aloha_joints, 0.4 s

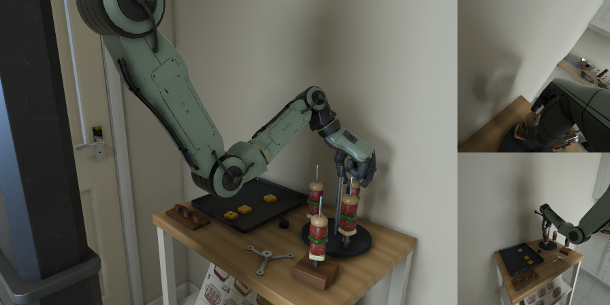R joints 3 23 93 -32 -94 67, 686 -133 166, 17 4 -98, 25 -97 0, 22, tips 18 27 148, 20 82 150, 8 54 75, -14 51 68. Torso joints 791. Base. Camera -253 -614 584, 65 69 -32, 73 -69 -1
[0.056, 0.409, 1.630, -0.561, -1.644, 1.166, 0.19, 0.018, 0.027, 0.148, 0.020, 0.082, 0.150, 0.008, 0.054, 0.075, -0.014, 0.051, 0.068, 0.791, 0.000, 0.000, 0.000]

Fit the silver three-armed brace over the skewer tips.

[0.056, 0.409, 1.630, -0.561, -1.644, 1.166, 0.25, 0.019, 0.022, 0.149, 0.019, 0.090, 0.150, 0.008, 0.052, 0.087, -0.014, 0.049, 0.076, 0.791, 0.000, 0.000, 0.000]
